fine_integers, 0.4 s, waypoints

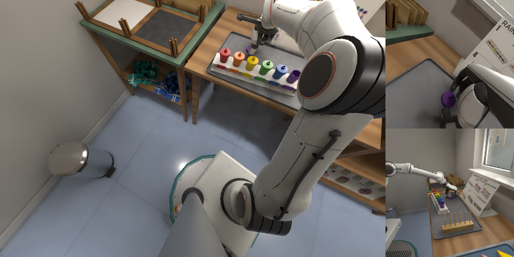R 690 370 10, 1 0 -100, 96 29 1, 33, tips 22 29 161, 22 105 163, 9 62 105, -14 57 94, -31 55 85. Base. Camera -15 193 550, 28 23 -93, 63 -78 0
69016,37018,993,18704,25176,41,3323,2204,2879,16100,2181,10505,16282,918,6159,10500,-1385,5699,9354,-3052,5501,8456,0,0,0

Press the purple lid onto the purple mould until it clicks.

68949,36984,755,18708,25172,48,2396,2405,3683,15487,2382,9704,15681,920,6175,10465,-1394,5689,9289,-3026,5503,8472,-14,8,0
